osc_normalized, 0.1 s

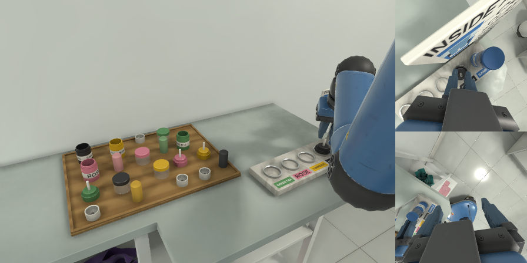R 637 -213 205, 0 0 -100, -17 -99 0, 94. L 574 65 90, 36 -8 -93, -22 -98 0, 18. Base. Camera -103 397 475, 86 6 -51, 8 -100 1

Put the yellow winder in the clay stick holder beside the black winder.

[0.000, 0.000, 0.000, 0.000, 0.000, 0.000, -1.00, -0.005, 0.055, 0.006, -0.001, 0.000, 0.023, 0.61, 0.000, 0.000, 0.000]
